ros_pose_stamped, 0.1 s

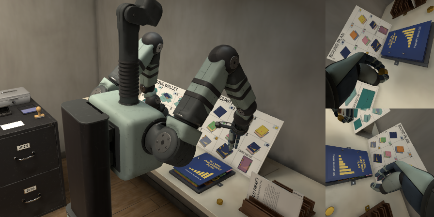R 476 -102 202, -11 2 -99, 77 64 -7, 19, tips 13 24 104, 18 55 106, 3 55 105, -10 55 102. L 408 191 142, -1 0 -100, -88 47 1, 18, tips 13 -24 104, 18 -53 105, 4 -55 105, -10 -48 102. Base. Camera -439 -806 843, 57 72 -39, 79 -61 3
right_pose: {position: {x: 0.4756, y: -0.1018, z: 0.2025}, orientation: {x: -0.424, y: -0.904, z: 0.014, w: 0.054}}
right_gripper: {position: 0.0186}
right_thumb: {thumb_x: 0.0130, thumb_y: 0.0237, thumb_z: 0.1042}
right_index: {index_x: 0.0178, index_y: 0.0547, index_z: 0.1055}
right_middle: {middle_x: 0.0034, middle_y: 0.0552, middle_z: 0.1049}
right_ring: {ring_x: -0.0105, ring_y: 0.0552, ring_z: 0.1022}
left_pose: {position: {x: 0.4076, y: 0.1909, z: 0.1422}, orientation: {x: 0.513, y: -0.859, z: -0.003, w: 0.004}}
left_gripper: {position: 0.0176}
left_thumb: {thumb_x: 0.0128, thumb_y: -0.0237, thumb_z: 0.1041}
left_index: {index_x: 0.0177, index_y: -0.0531, index_z: 0.1051}
left_middle: {middle_x: 0.0037, middle_y: -0.0546, middle_z: 0.1052}
left_ring: {ring_x: -0.0104, ring_y: -0.0481, ring_z: 0.1023}
base: {forward: 0.0000, left: 0.0000, turn_left: 0.000}

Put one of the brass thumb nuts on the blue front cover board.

right_pose: {position: {x: 0.4758, y: -0.1028, z: 0.2022}, orientation: {x: -0.424, y: -0.904, z: 0.013, w: 0.054}}
right_gripper: {position: 0.0188}
right_thumb: {thumb_x: 0.0129, thumb_y: 0.0231, thumb_z: 0.1044}
right_index: {index_x: 0.0178, index_y: 0.0546, index_z: 0.1055}
right_middle: {middle_x: 0.0034, middle_y: 0.0558, middle_z: 0.1049}
right_ring: {ring_x: -0.0105, ring_y: 0.0553, ring_z: 0.1022}
left_pose: {position: {x: 0.4190, y: 0.1291, z: 0.1226}, orientation: {x: 0.463, y: -0.886, z: -0.004, w: 0.004}}
left_gripper: {position: 0.0023}
left_thumb: {thumb_x: 0.0138, thumb_y: -0.0386, thumb_z: 0.1002}
left_index: {index_x: 0.0176, index_y: -0.0452, index_z: 0.1031}
left_middle: {middle_x: 0.0038, middle_y: -0.0490, middle_z: 0.1035}
left_ring: {ring_x: -0.0104, ring_y: -0.0480, ring_z: 0.1023}
